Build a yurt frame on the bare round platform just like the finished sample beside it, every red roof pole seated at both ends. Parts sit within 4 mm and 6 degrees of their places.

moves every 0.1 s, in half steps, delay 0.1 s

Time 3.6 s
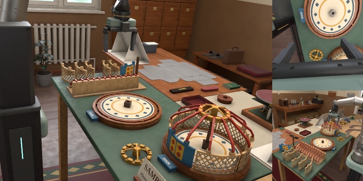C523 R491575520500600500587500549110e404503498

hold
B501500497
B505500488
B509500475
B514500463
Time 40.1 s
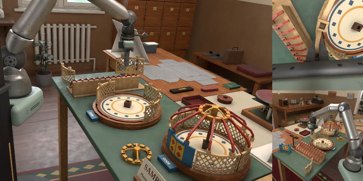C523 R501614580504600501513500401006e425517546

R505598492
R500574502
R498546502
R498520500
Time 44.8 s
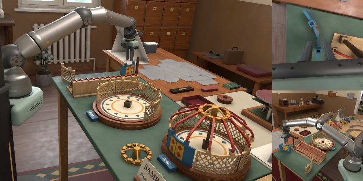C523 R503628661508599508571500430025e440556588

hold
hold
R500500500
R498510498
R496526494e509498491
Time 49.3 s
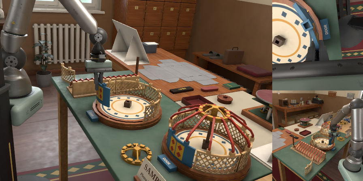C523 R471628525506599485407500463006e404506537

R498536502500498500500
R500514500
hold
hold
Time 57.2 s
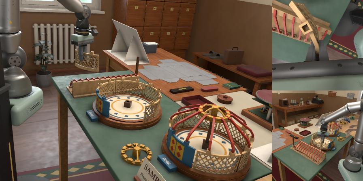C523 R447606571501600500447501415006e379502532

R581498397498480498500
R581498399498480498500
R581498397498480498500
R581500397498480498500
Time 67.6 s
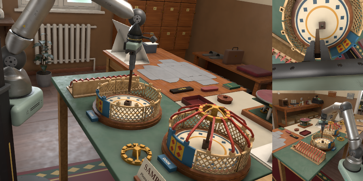C523 R506606542500600500473500404011e421514541

R499538486
R500520500
hold
hold
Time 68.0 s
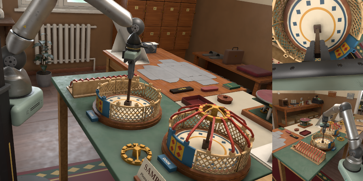C523 R506611540500600500473500404011e423515541

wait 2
R500500500
R500504500500502500500
R500506500
R500508500
R500508500
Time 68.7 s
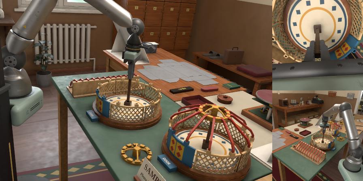C523 R506612540500600500472500404011e423515541

R500506500
R500506500
R500508500
R500508500
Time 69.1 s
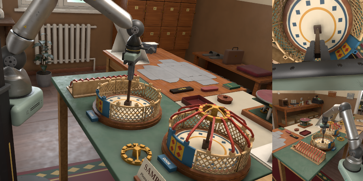C523 R506613540500600500472500404011e424516542

R500508500
R500510500
R500510500
R500510500
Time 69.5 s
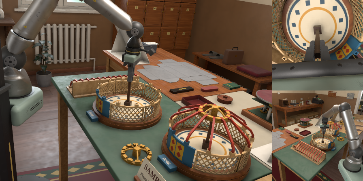C523 R506616540500600500472500404011e425516542

R500510500
R500510500
R500510500
R500510500
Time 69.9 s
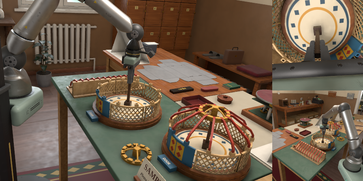C523 R506618540500600500472500404011e426517542

R500510500
R500510500
hold
hold
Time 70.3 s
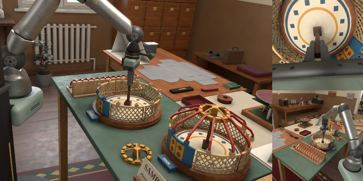C523 R506620540500600500472500404011e426517542

R500500500
hold
hold
hold
R500500500500500500525
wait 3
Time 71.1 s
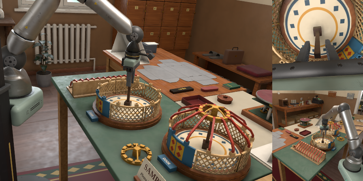C523 R506620540500600500472500404036e426517542

R500492500
R500468500
R500440494
R501410482498502498500
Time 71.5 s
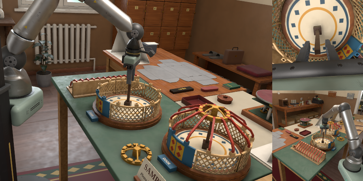C523 R506612540500600500472500404036e424515541

R507412456498504500500
R512460415500510500500
R518514381502516500500
R517544371502520500500
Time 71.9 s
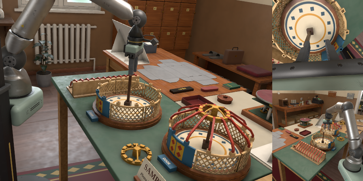C523 R508603523501600500465500406036e423515536

R517554375500520502500
R517560379498520500500
R516562381500520500500
R514562381500520500500
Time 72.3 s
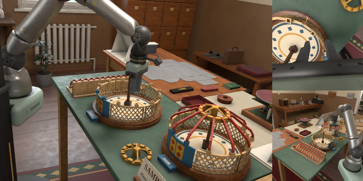C523 R512616495500600500451500413036e435522527

R516564381498520500500
R516564381500520498500
R514566385500518498500
R513570395500516500500
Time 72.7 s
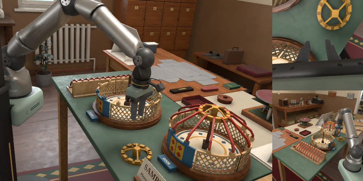C523 R515630469500600500438500421036e446535514

R512570417500512500500
R508560446498506500500
R504538476498502498500
R502518494
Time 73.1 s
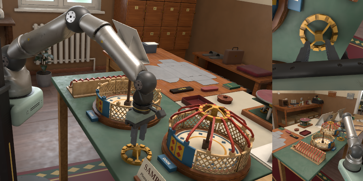C523 R517642456499600500434500425036e452545506

hold
hold
hold
hold
R500522498
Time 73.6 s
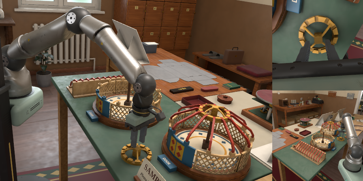C523 R517644456500600500434500425036e452546506

R500544494
R500548494
R500536498
R500520502
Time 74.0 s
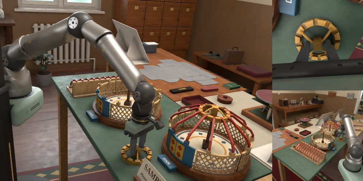C523 R517652455500600500434500425036e454550504

hold
R500500500
hold
R500500500500500500464
hold
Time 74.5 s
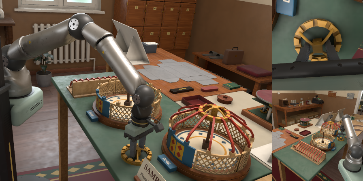C523 R517654455500600500434500425036e455551504

hold
hold
R500496500
R500480502
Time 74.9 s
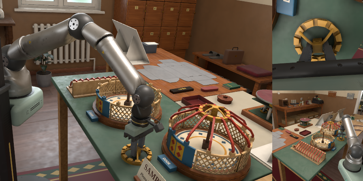C523 R517653455500600500434500425026e455551504

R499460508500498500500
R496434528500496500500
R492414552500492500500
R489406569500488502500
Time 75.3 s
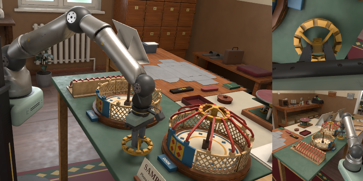C523 R516639461501600500437500423026e450541509

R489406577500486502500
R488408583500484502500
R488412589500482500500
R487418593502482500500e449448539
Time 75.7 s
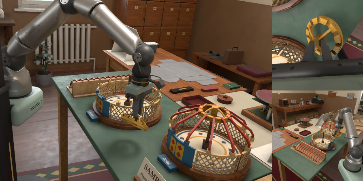C523 R514621477500600499445500416000e443530518

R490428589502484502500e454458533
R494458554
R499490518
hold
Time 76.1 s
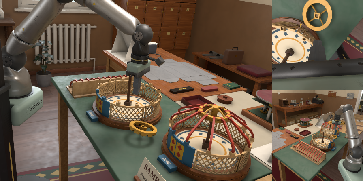C523 R512609492500600500453500412000e433521526

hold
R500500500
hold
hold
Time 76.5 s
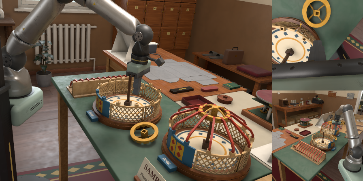C523 R512609492500600500453500412000e433521525

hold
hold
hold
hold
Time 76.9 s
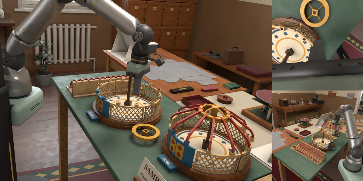C523 R512609492500600500453500412000e433521525

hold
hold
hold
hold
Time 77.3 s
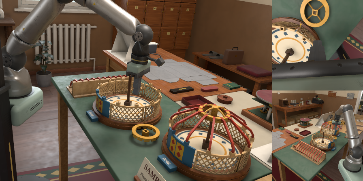C523 R512609492500600500453500412000e433521525

R512504495500502500536
R527518490500506500500
R539560483500514500500
R548600479500520500500
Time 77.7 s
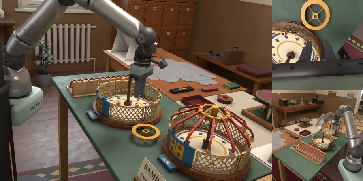C523 R517615490500600500448500415036e440527524

R548618479500522500500
R539614485498522498500
R523588490498516498500
R512558495
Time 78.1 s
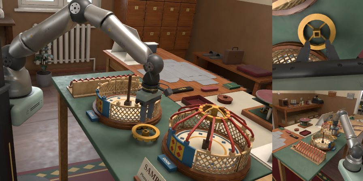C523 R525637487499600500436499423036e450539522

R504528498500502498500
hold
R500500500500500500500
R500500500
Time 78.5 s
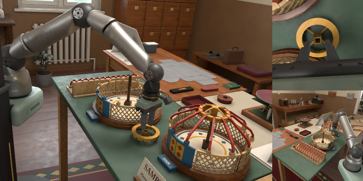C523 R526643486500600500435500424036e454543521

R500504500
R500520500
R500540500
R500542500
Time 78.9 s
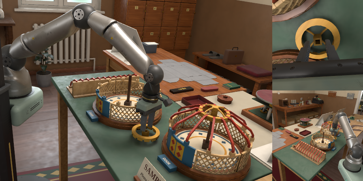C523 R526647486500600500435500424036e455545521

R498534500
R498518500500502500500
R500506500
hold
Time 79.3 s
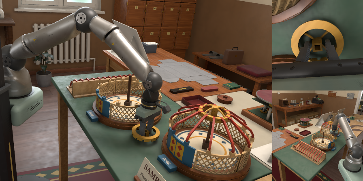C523 R526652486500600500434500425036e456547521

hold
R500500500500500500464
hold
hold
hold
